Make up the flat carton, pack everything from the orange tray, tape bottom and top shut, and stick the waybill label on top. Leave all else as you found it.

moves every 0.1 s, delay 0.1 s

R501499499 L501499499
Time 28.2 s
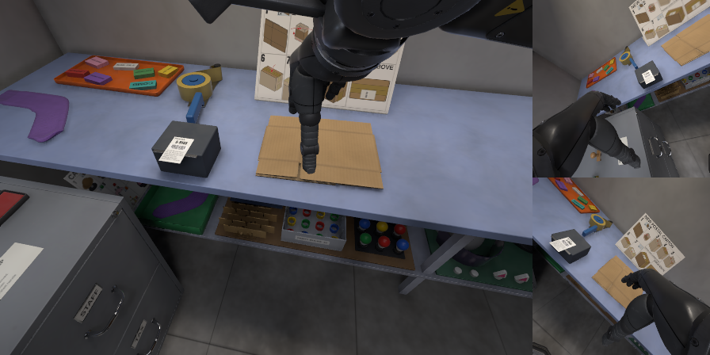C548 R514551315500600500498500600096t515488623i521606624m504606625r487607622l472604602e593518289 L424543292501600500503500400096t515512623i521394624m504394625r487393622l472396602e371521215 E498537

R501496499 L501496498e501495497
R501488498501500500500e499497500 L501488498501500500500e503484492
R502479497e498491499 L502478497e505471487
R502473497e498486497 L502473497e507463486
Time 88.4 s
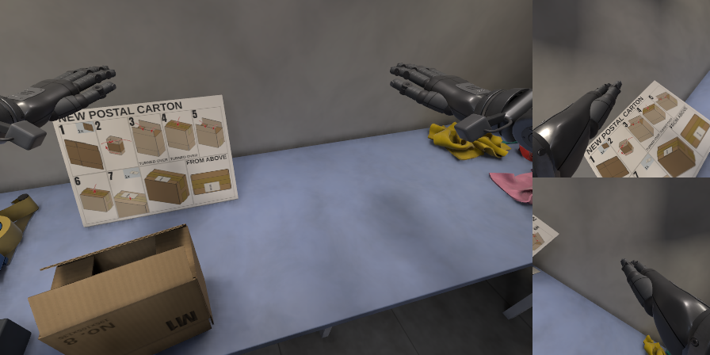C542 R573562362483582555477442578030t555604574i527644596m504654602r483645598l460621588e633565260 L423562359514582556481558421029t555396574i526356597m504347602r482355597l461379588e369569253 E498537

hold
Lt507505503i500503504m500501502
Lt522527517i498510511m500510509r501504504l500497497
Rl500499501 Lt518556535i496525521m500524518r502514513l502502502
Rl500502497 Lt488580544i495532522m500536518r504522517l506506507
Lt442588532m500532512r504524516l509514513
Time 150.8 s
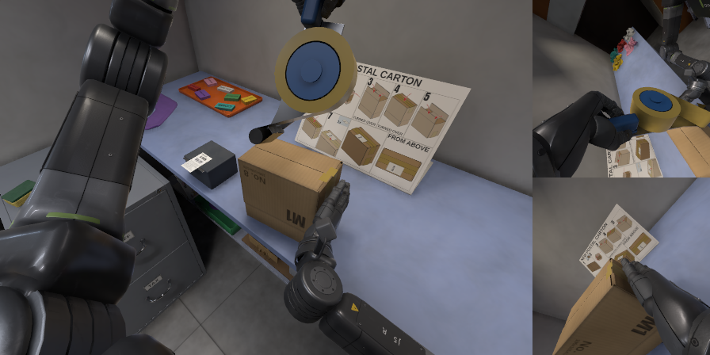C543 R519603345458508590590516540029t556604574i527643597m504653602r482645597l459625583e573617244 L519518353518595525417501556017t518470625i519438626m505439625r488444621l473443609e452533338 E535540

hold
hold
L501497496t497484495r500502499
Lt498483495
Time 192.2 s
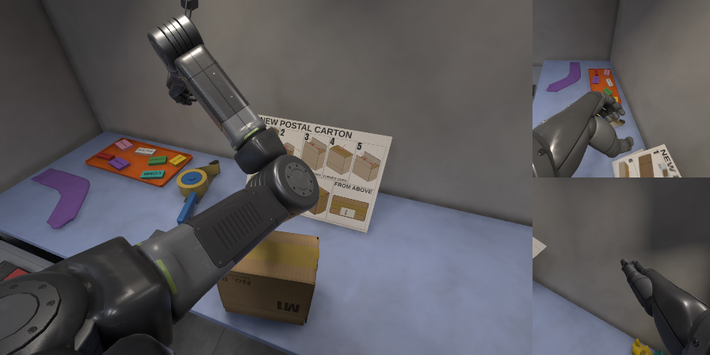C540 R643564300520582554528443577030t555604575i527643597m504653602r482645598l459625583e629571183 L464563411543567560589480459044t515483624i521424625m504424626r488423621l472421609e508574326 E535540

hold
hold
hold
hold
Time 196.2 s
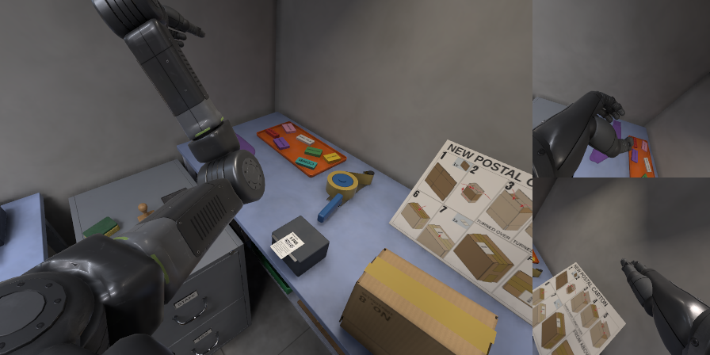C541 R643563300520582554528443577030t555604575i527643597m504653602r482645598l459625583e629571184 L463525408560539570575502434044t515483624i521424625m504424626r488423621l472421609e482577338 E535540

L519467479510517510500e456501510
L525473476508518513500e454500508
L531481474507520517500e451497506
L536488473506521522500e449495503
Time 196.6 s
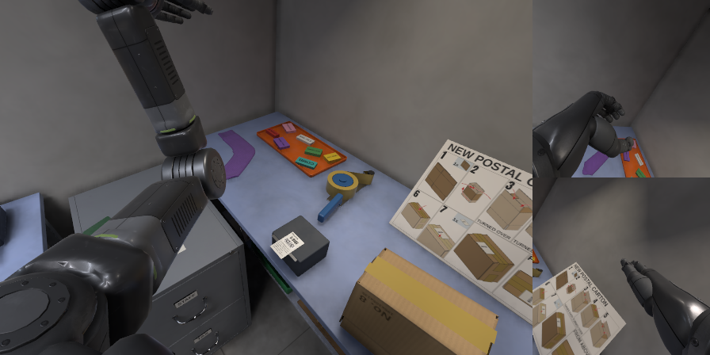C541 R643563300520582554528443577030t555604575i527643597m504653602r482645598l459625583e629571184 L474515399567546558554524419044t515483624i521424625m504424626r488423621l472421609e464577342 E535540

L542495474506522527500e448491501
L547500478508522529500e451487499
L549504484511521529500e456486497
L549506490513520527500e463485496
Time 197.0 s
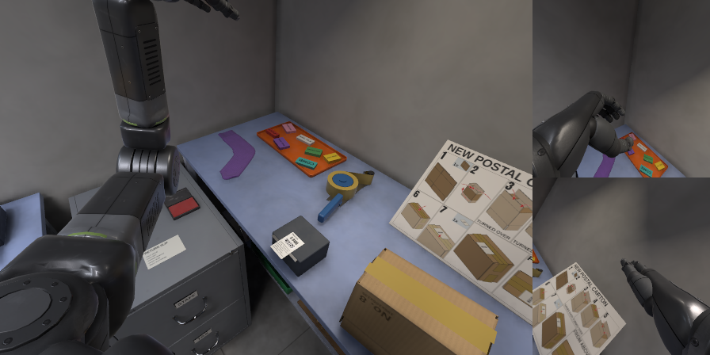C540 R643563300520582554528443577030t555604575i527643597m504653602r482645598l459625583e629571184 L491517391561564547520546413044t515483624i521424625m504424626r488423621l472421609e444573342 E535540

L547509495514520525500e469484496
L543513498514519522500e472486495
L539518500513519519500e474487494
L533523501512518517500e475488493
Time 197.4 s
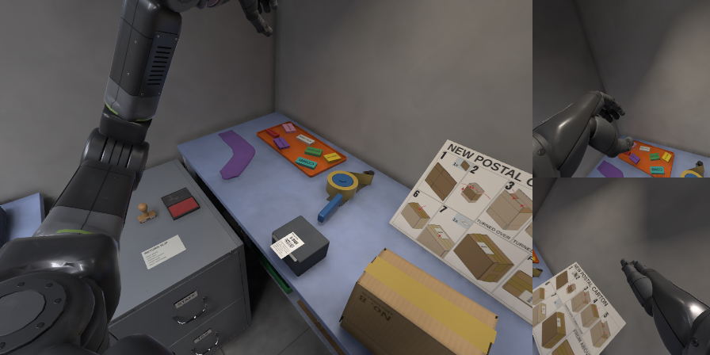C540 R643563300520582554528443577030t555604575i527643597m504653602r482645598l459625583e629571184 L508523390550574545480561423044t515483624i521424625m504424626r488423621l472421609e433566340 E535540

L527529503510516515500e475489492
L520532504507514512500e475490491
L514534505505513510500e478491491
L509535505504512508500e478491490
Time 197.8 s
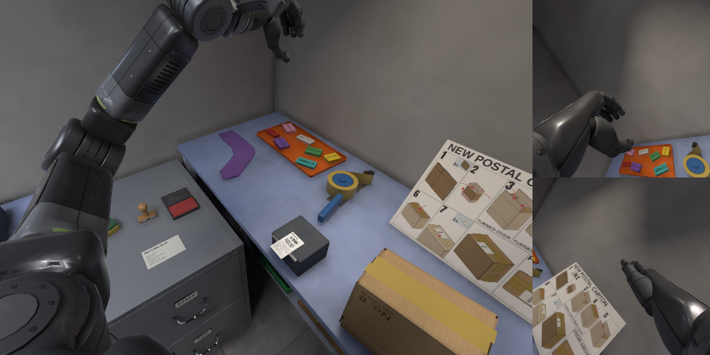C541 R643563300520582554528443577030t555604575i527643597m504653602r482645598l459625583e629571184 L517536391545578543454562436044t515483624i521424625m504424626r488423621l472421609e424562337 E535540

L504534505503510507500e480492490
L499533505502508505500e481494490
L497531505501507503500e484495491
L494529505500506502500e485496491
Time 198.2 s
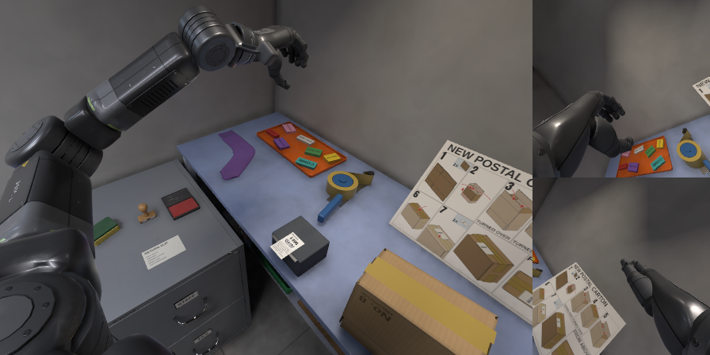C541 R643563300520582554528443577030t555604575i527643597m504653602r482645598l459625583e629571184 L517552394543581540441559445044t515483624i521424625m504424626r488423621l472421609e416559333 E535540

L493525504500504502500e487495492
L492522504500503501500e488497492
L493518503500502501500e491499494
L493514502499502501500e493499495
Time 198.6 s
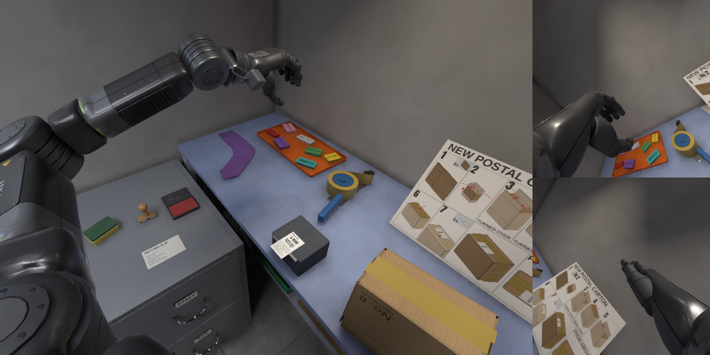C540 R643563300520582554528443577030t555604575i527643597m504653602r482645598l459625583e629571184 L515561395544582538438558447044t515483624i521424625m504424626r488423621l472421609e411558330 E535540

L494511501e494498496
L496506501
L498502500
hold
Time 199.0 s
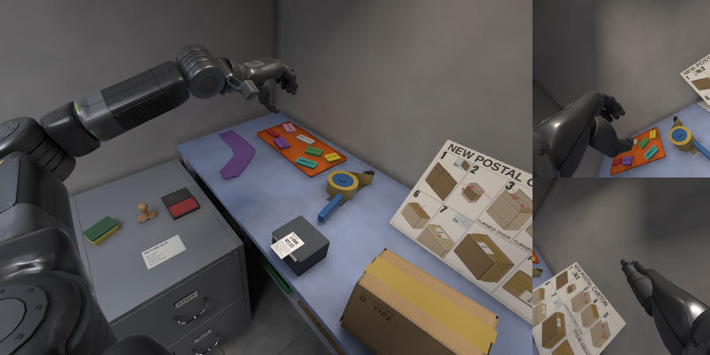C541 R643563300520582554528443577030t555604575i527643597m504653602r482645598l459625583e629571184 L513564396543582537437557447044t515483624i521424625m504424626r488423621l472421609e410558329 E535540

hold
L500499499
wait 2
Rt514492503i499499502m500499501
Rt529464516i497494505m500495503r501498501l501500500 L500499499
Rt522430533i496492507m500489505r502497502l504500501
Rt487406537i496490507m500484504r504491505l507500500
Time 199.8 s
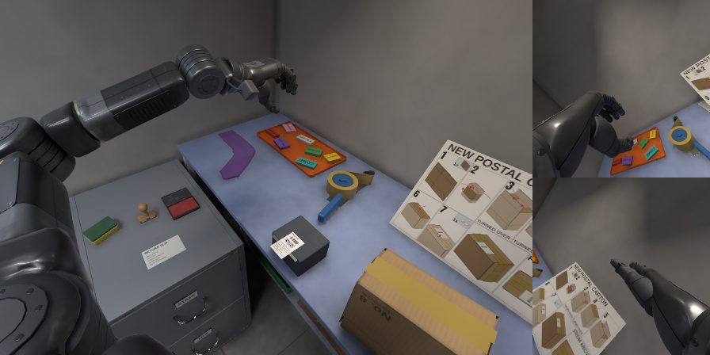C541 R643563300520582554528443577058t582568592i524637603m504647606r483642599l461624584e629571184 L513564396543582537437557447044t515483624i521424625m504424626r488423621l472421609e410558329 E535540

Rt443402518i497493504m500487501r504491504l508501499
Rt440430500m500493500
Rt459463489m500495500r501496501
Rt483486491
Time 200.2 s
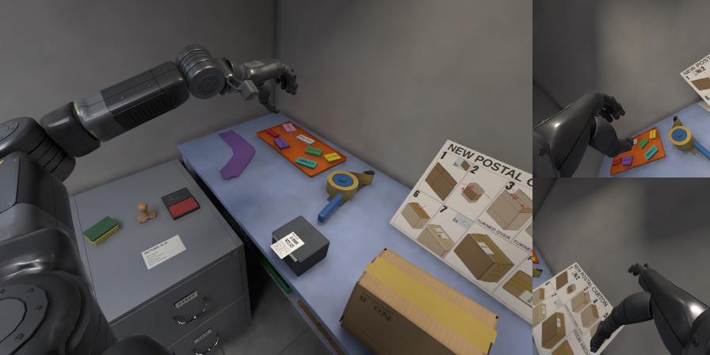C541 R643563300520582554528443577096t519466611i521630607m504631608r487632604l469625584e629571184 L513564396543582537437557447044t515483624i521424625m504424626r488423621l472421609e410558329 E535540

Rt497494494
Rt495499497 E495502
Rt498500499 E474511
E443525
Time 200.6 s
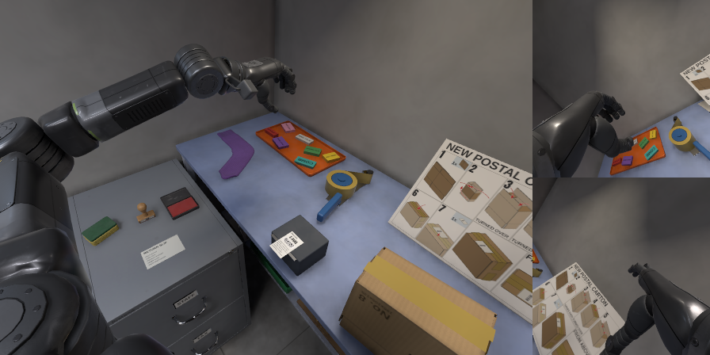C541 R641563304518582554526443578096t515464606i521630607m504630608r487631604l469625583e630571188 L508564396542582538439557445044t515483624i521424625m504424626r488423621l472421609e407557326 E533540

E409540
E385551
E375556
E382552
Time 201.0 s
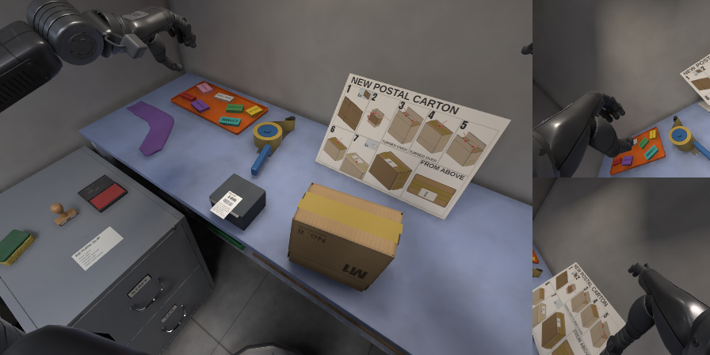C553 R595559359493582557490443581096t515464606i521630607m504630608r487631604l469625583e635566249 L435559385522582553468557424044t515483624i521424625m504424626r488423621l472421609e374553279 E508552

E406542
E441526
hold
hold
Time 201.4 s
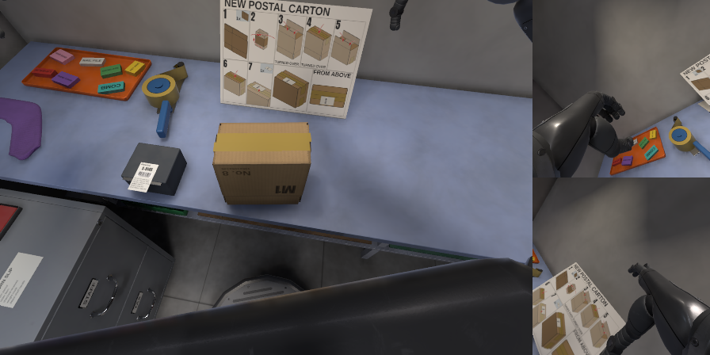C561 R548556384475582552464443574096t515464606i521630607m504630608r487631604l469625583e621564293 L388557357504582557495557418044t515483624i521424625m504424626r488423621l472421609e365550237 E488560

hold
hold
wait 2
R499508494487504509500
R497518489474508519500
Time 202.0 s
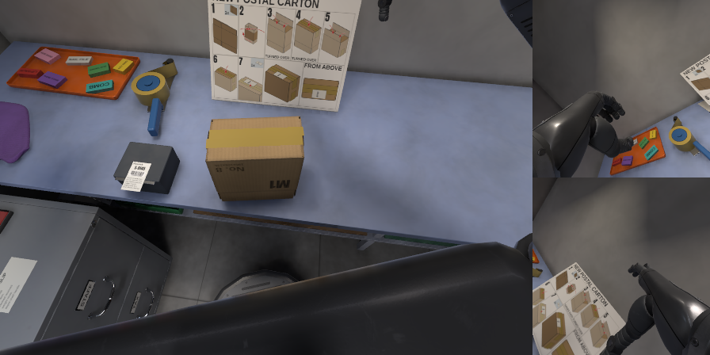C561 R547557384472584547467446577096t515464606i521630607m504630608r487631604l469625583e621564294 L388557357503582557495557418044t515483624i521424625m504424626r488423621l472421609e365550236 E488560

R496524486468510523500
R497525485467510523500
R496524485466511522500
R496525485466511521500
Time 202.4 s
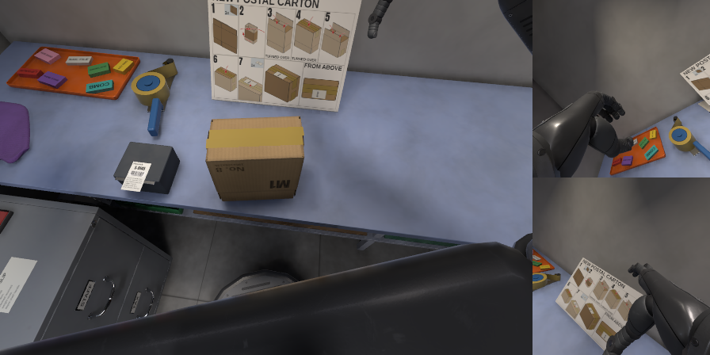C561 R544568377448585513493480598096t515464606i521630607m504630608r487631604l469625583e620566295 L388557357503582557495557418044t515483624i521424625m504424626r488423621l472421609e365550236 E488560

R496525484465512519500
R496526483465513517500
R495525483464513515500
R496526483464513514500
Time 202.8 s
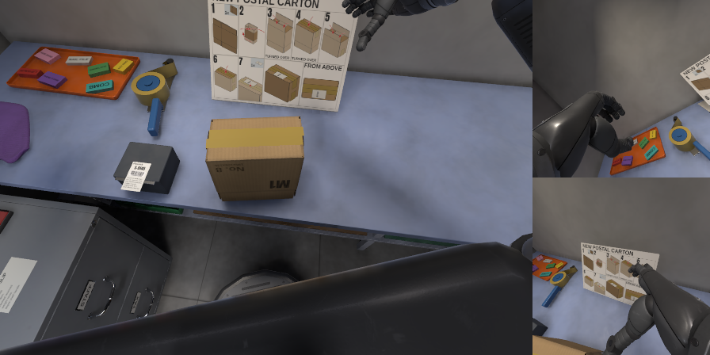C561 R541578369428568486510530595096t515464606i521630607m504630608r487631604l469625583e619569295 L388557357503582557495557418044t515483624i521424625m504424626r488423621l472421609e365550236 E488560

R496526483463514513500e498504501
R496526482463514512500
R496525482463514510500
R496526481462513508500
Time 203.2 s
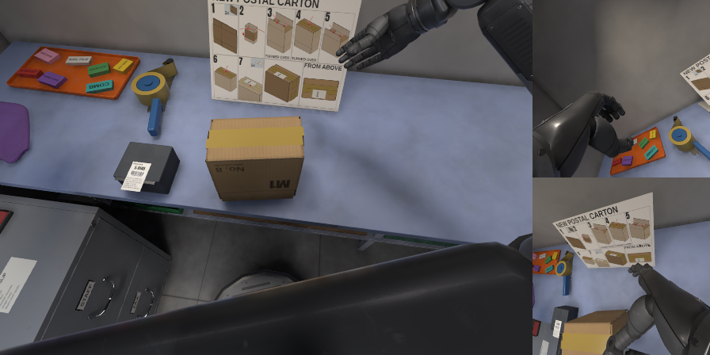C561 R539587362414543473517575564096t515464606i521630607m504630608r487631604l469625583e618571295 L388556357503582557495557418044t515483624i521424625m504424626r488423621l472421609e365550236 E488560

R496526481461513506500
R496525481461513505500
R495525481461512504500
R496524481461512503500
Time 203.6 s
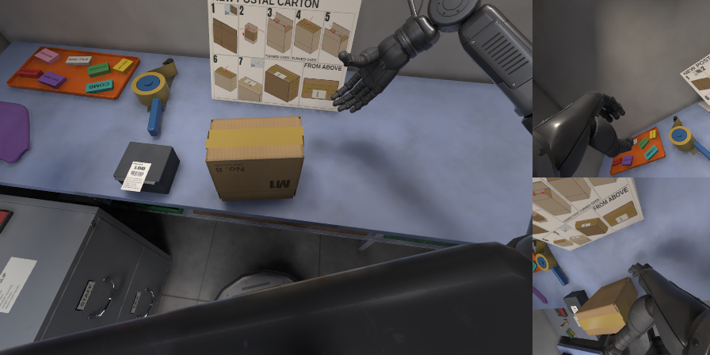C561 R537596355407522472517597519096t515464606i521630607m504630608r487631604l469625583e616575296 L388556357503582557495557418044t515483624i521424625m504424626r488423621l472421609e365550236 E488560

R496524481461511502500
R496524481460511501500
R496524481460510500500
R497523481460509499500
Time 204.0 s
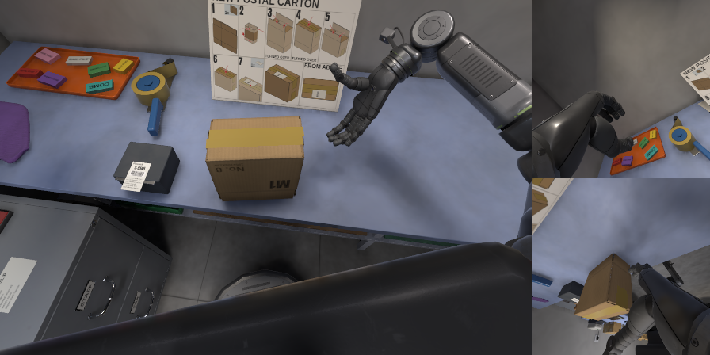C561 R535607347402504482512588455096t515464606i521630607m504630608r487631604l469625583e613581296 L388556357503582557495557418044t515483624i521424625m504424626r488423621l472421609e365550236 E488560

R497523481460507498500
R497523481460506498500
R497523482460506497500
R497524482459505497500
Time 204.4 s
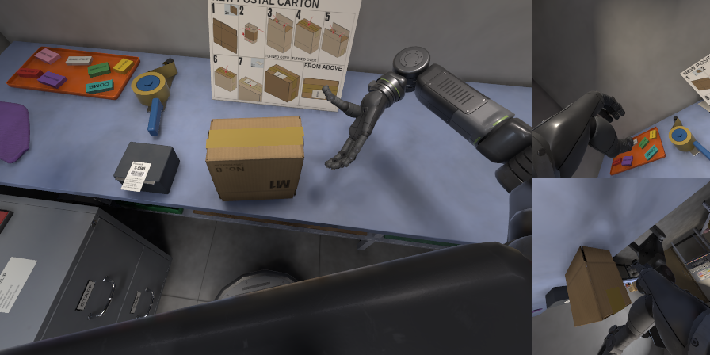C561 R533615341401499490508556417096t515464606i521630607m504630608r487631604l469625583e609587296 L388556357503582557495557418044t515483624i521424625m504424626r488423621l472421609e365550236 E488560

R497523482459504497500
R498522483462503497500
R499514489475502498500
hold
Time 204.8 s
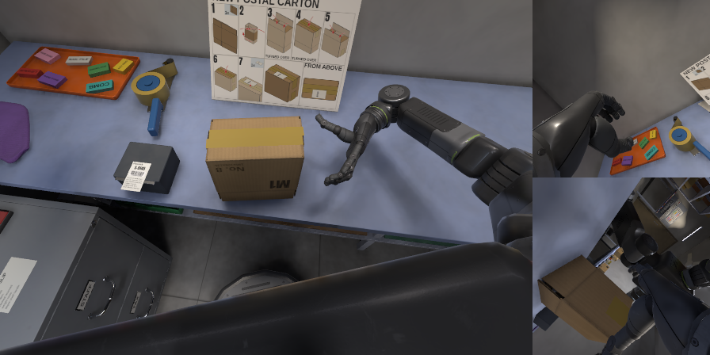C561 R532624335400500496504504400096t515464606i521630607m504630608r487631604l469625583e604594295 L388557357503582557495557418044t515483624i521424625m504424626r488423621l472421609e365550236 E488560

hold
hold
R490501499e497499503
R480502498
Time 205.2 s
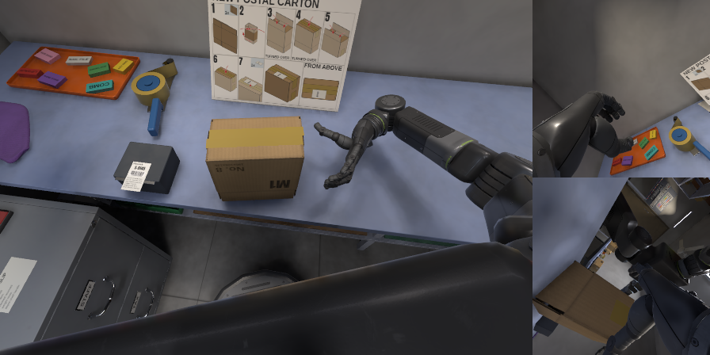C561 R531625334400500496504500400096t515464606i521630607m504630608r487631604l469625583e603594296 L388556357503582557495557418044t515483624i521424625m504424626r488423621l472421609e365550236 E488560

R476502498
R479502498
R480502498
R482501498
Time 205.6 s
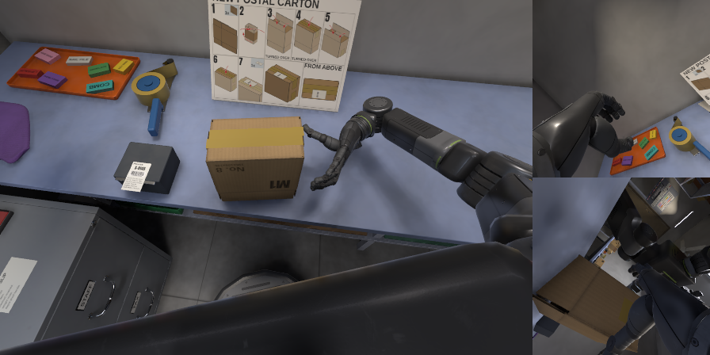C561 R522626334400500496504500400096t515464606i521630607m504630608r487631604l469625583e600596297 L388557357503582557495557418044t515483624i521424625m504424626r488423621l472421609e365550236 E488560

R489500499
hold
hold
Rt500502503i500497503m500497503r500497503l501498503
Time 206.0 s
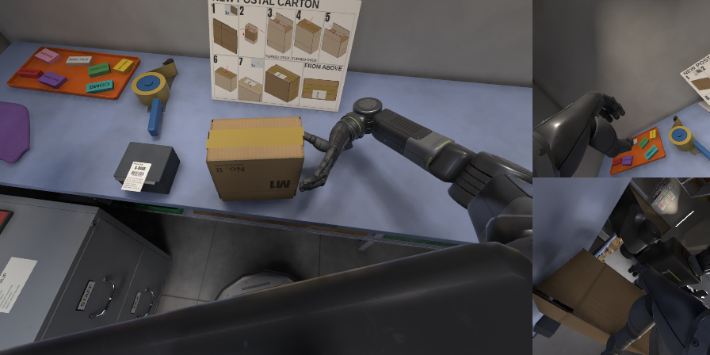C561 R519626334400500496504500400096t515464606i521630607m504630608r487631604l469625583e598597298 L388557357503582557495557418044t515483624i521424625m504424626r488423621l472421609e365550236 E488560

Rt500508507i500491507m500492507r500491507l502494508
Rt500511509i500487510m500488510r500488510l502491510
Rt500510507i500488509m500487509r500488509l502490510
Rt500507505i500489508m500487508r500488508l501489509
